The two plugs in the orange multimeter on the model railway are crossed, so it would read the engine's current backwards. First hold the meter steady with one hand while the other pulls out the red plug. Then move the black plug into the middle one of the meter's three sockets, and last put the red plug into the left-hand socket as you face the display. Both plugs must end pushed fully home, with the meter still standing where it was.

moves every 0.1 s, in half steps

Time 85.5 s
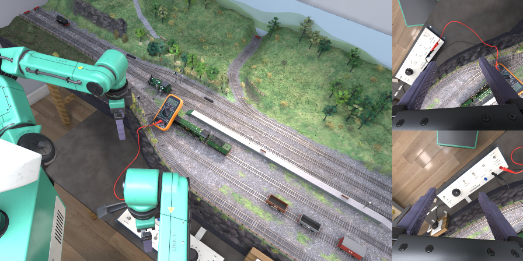C550 R486686317500600500482500598080e494642247 L458679396500600500481500598080e384625396

R497498497 L497498497
L499498498
L502498501499504498500
R499500498 L508496508499512496500
L514494515498520494500
L521494524498528492500
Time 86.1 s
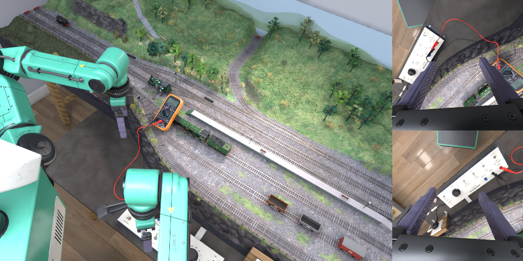C550 R486686317500600500482500598080e494642247 L460679398502600499490502599080e385627397

L525494531499534488500e511524518
L529496538499540488500e514530521
L530498544501546487500e518532522
L534502549503552487500e523534523
L535506555505558486500e527536524
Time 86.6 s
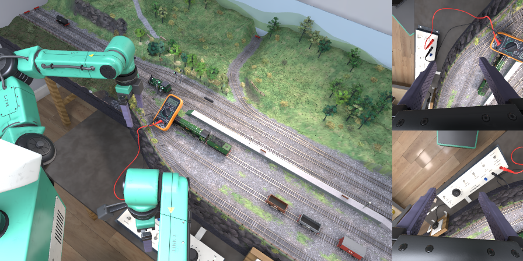C550 R486686317500600500482500598080e494642247 L467678408511599495524502597080e389634402

L534514559505562486500e529538523
L533520562507564488500e533538522
L533526562512566489500e539538521
L530534558513568493500e542536518
L529540556515570494500e541538516
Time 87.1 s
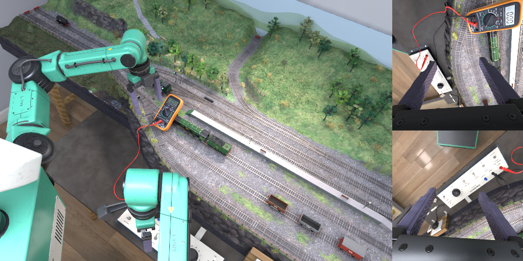C550 R486686317500600500482500598080e494642247 L478685426517598491578492562080e399644408

L526542553515570496500
L525542547516570498500
L519546542515568502500
L518544539514566505500
L515540533514562505500
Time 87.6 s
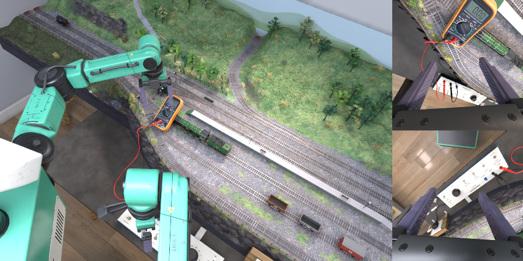C550 R486686317500600500482500598080e494642247 L484697439511599493599489502080e411653411

Re499500502 L513536527514558505500e539514500
L508532523512554507500e537508499
L507524519510548508500
L504522515508540506500
L503514512505532505500
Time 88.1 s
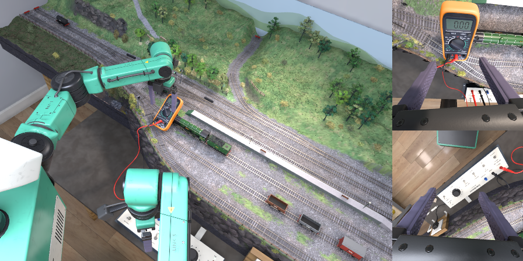C550 R486686317500600500482500598080e494642247 L487706445503600498590496456080e421656410

L502510508505524505500
L501504504505516503500
L500500500502508501500
hold
hold
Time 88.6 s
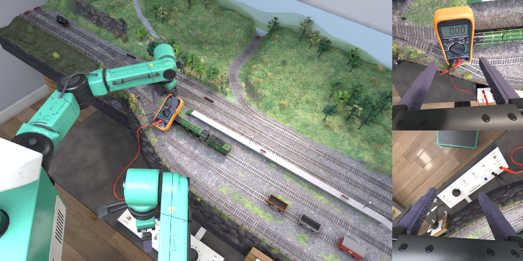C550 R486686317500600500482500598080e494642247 L488707447500600500583500445080e423657410

hold
hold
L497498497
L497496495
hold
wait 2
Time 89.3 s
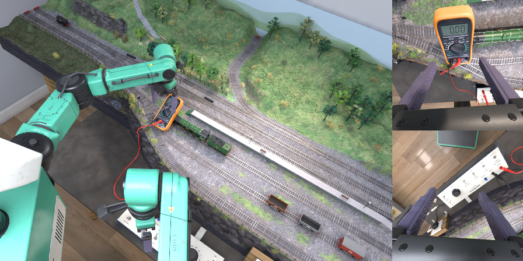C550 R486686317500600500482500598080e494642247 L488707447500600500583500445080e423657410

L497508497
L497520495
L497536495
L497548495
L497556495
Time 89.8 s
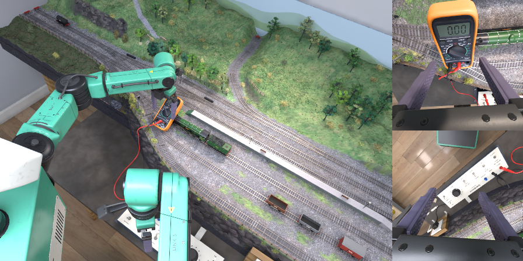C550 R486686317500600500482500598080e494642247 L487716446500600500583500445080e422658410

L497556497
L497550497
L497542497
L497528497
L499514498
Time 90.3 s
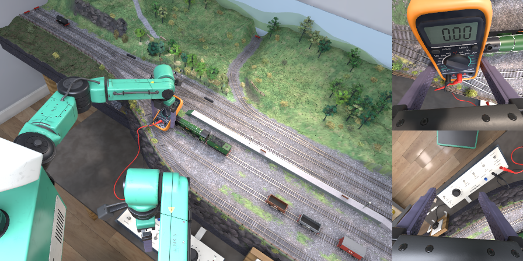C550 R486686317500600500482500598080e494642247 L487728446500600500583500445080e422661410

hold
hold
L497498497500500500460
L497498497500500500460
L498498499500500500460
L498498499502500499460
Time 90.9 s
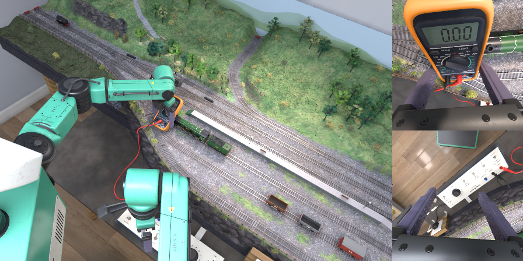C550 R486686317500600500482500598080e494642247 L487728446500600500583500445070e422661409

L499496498502500499490
L499496496500500500490
L499496496500500500490
hold
hold
hold
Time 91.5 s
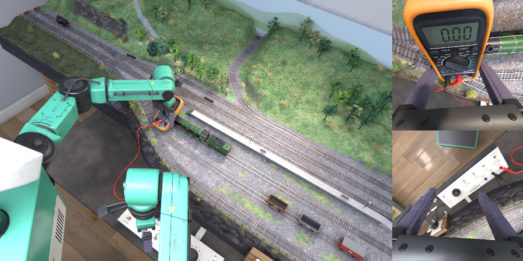C550 R486686317500600500482500598080e494642247 L487728446500600500583500445069e422661409

L498496499
hold
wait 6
R497498497500500500460 L497486497
R497498497500500500460 L497474495
R497498497500500500460 L494458491
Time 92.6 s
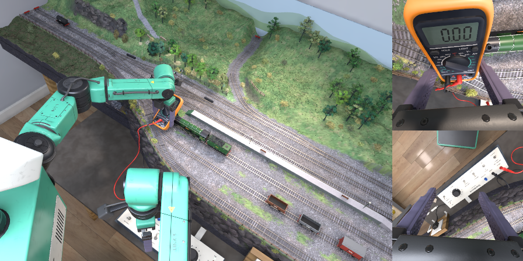C550 R486686317500600500482500598071e494642247 L487726446500600500583500445069e421660410

R497498497502500499460 L492446484500498500500
R497498497502500499477 L493442465500496500500
L492444446500496500500
L493452425500494500500
L493460409498492501500
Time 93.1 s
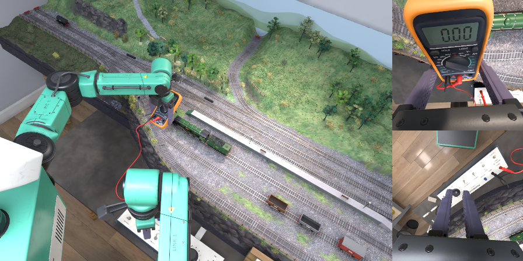C550 R486686317500600500482500598018e494642247 L486713436500600501585500447069e415655411

L494470400498492501500
L500476399498490501500
L508486397498488501500
L516494396498488501500
L520500395498488501500
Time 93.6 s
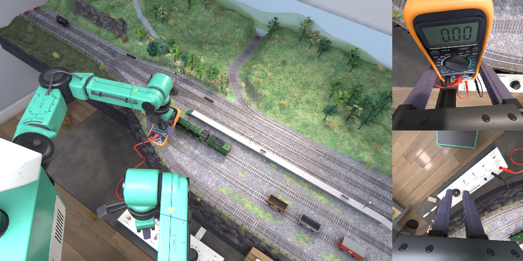C550 R486686317500600500482500598018e494642247 L487709410500600500590500456069e412654411

L521502397500486500500e535514501
L520502404500488500500e537514499
L517500415500490500500e541512498
L510500437498492501500e532512496
L506498461499494498500
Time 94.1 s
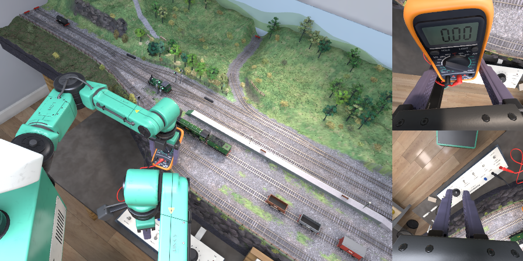C550 R486686317500600500482500598018e494642247 L492710387500600500594501465069e422657410

L501498479
L500496492
hold
L499496498500500500500
hold
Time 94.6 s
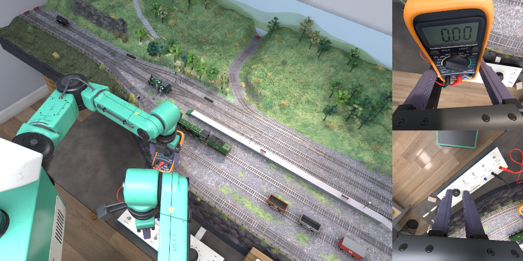C550 R486686317500600500482500598018e494642247 L493710385500600500594500466069e423658410

hold
R497498495
R496498493 L498498499
hold
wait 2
R498498499
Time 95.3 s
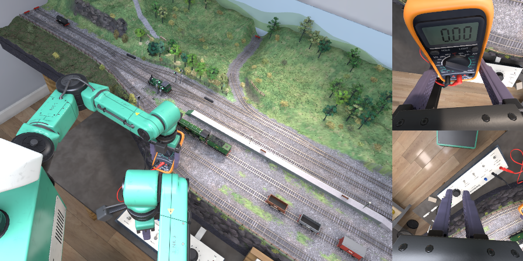C550 R485686316500600500482500598018e494642246 L493710385500600500594500466069e422658410

R493500504502504501500
R485506512506510507500
R473510524509516512500e502508506
R463512532515522517500e501508504
R453512543519530524500e502514499
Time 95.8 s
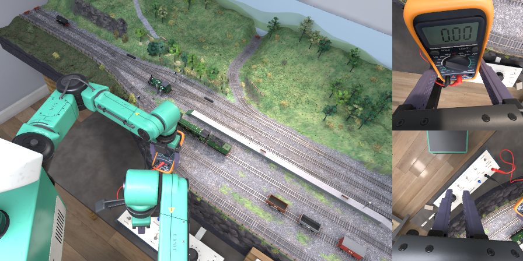C550 R481688322492599507493492599018e494643247 L493710385500600500594500466069e422658410

R443512552521540532500e502516499
R435508560521548540500e502520501
R429500568519556549500e503524503
R425492576515564558500e503524503
R424482582512572569500e502528506
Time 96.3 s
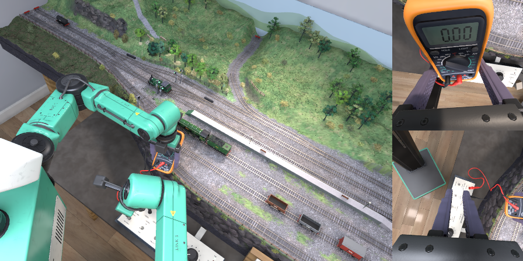C550 R464689339465588532543485589018e495648249 L493710385500600500594500466069e422658410

R432472586508578578500e502532501
R442462588501584589500e501534502
R459456587493588599500e501534504
R481452586487590609500e498536499 Le504498501
R505458583483590616500e498540501
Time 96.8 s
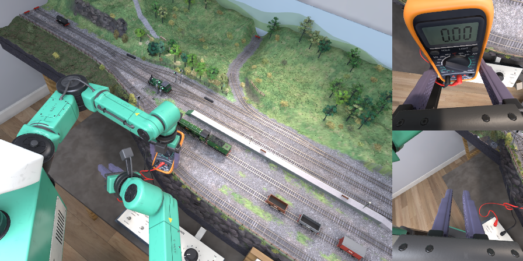C550 R451680363446550567583546533018e495655251 L493710385500600500594500466069e423658410

R531468579478590622500
R554486571475590626500
R575508559474590629500
R590534544472590629500
R598560526474590629500e493536504
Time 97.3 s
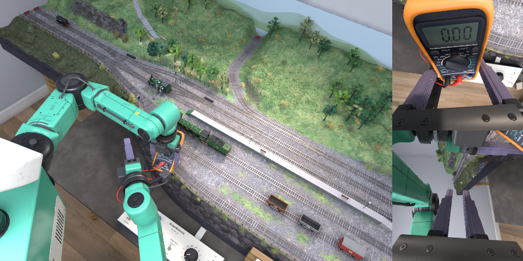C550 R467679381476521595488596476018e494664252 L493710385500600500594500466069e422657410

R601578507480590621500e491538504
R597572497488590611500e490534511
R582542497496586604500e493520522
R562510500503580598500e495506536
R541494499507574591500e497496542
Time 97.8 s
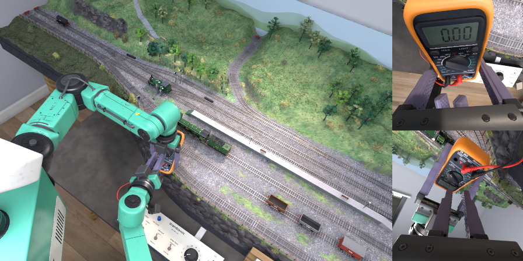C550 R490693383526531592407533515018e492671257 L493710385500600500594500466069e422657410

R523498492507570583500e495492545
R510504483505564573500e495490543
R500510477502556564500e495490536
R491514473500550554500e494492533
R487514474499542544500e493496529
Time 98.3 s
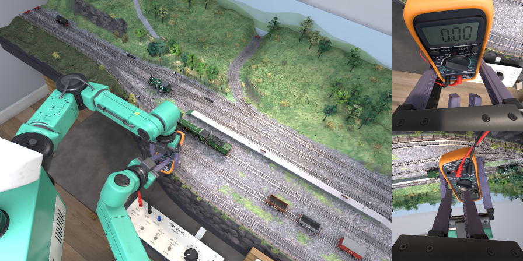C550 R493695380545549575424477561018e491669266 L493710385500600500594500466069e423657410

R488512476498534533500e494494524
R486510479498526525500e496494518
R489506482498520517500e496496516
R493502489498512509500
R497500495
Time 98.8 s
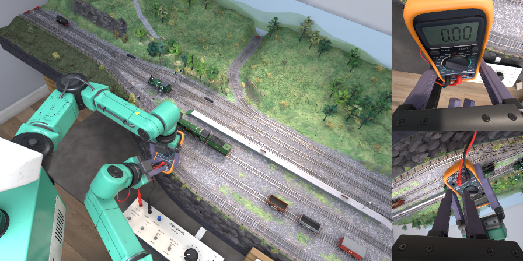C550 R490698375548562561451462578018e490668270 L493710385500600500594500466069e423657410

hold
hold
R505510511
R509520527499498498500
R509524527
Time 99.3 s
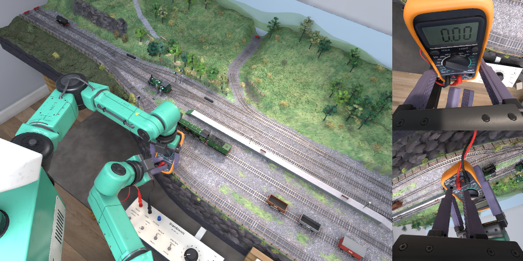C550 R492701379549563561450463578018e489669272 L493710385500600500594500466069e423657410

R504520515
R502512506
R498506501
hold
hold
R499498498
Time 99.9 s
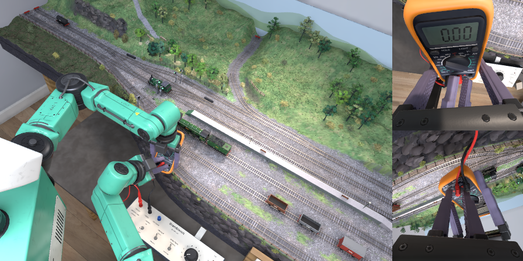C550 R493704381549562561450462578018e487670274 L493710385500600500594500466069e423657410

R499498498500500500482
hold
hold
hold
hold
hold
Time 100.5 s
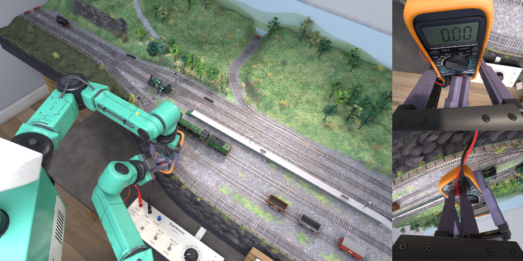C550 R493704381548562561450462578008e487670274 L493710385500600500594500466069e423657410

R497494495
R496488491
R495482487
R494476485
R493474483499494496500
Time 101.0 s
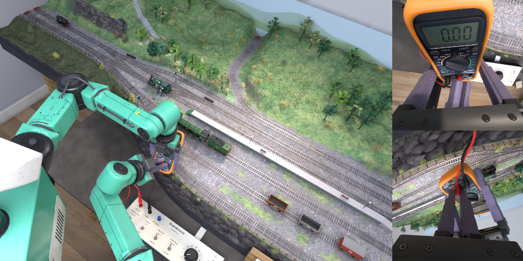C550 R492701379548562561449463578008e488670273 L493710385500600500594500466069e423657410

R493476483497484488500e514478482
R497486490491462475500e519472468
R501492496486442464500e521464455
R503494495485430458500e521458447 L499496496
R503496495484424455500
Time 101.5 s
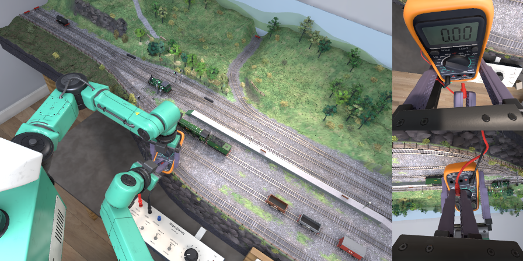C550 R493698378534557574413490548008e493662264 L493710385500600500594500467069e423657410

R501498496483422453500e513442462
R501498496483422453500 Le504504499
R501500496483422453500e497402490
R501500496483422453500
R503498495483422453500
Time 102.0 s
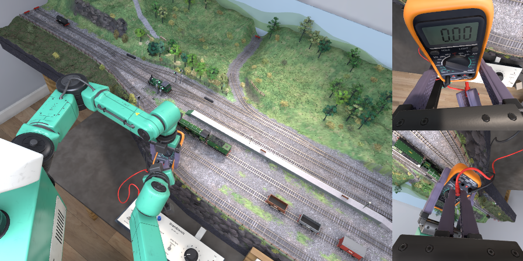C550 R493699377507560580406530485008e493641259 L493710385500600500594500467069e423658410

R502498493483424453500
R507500494485436458500
R505504497487452468500
R502508499493472483500
R500510500498490494500
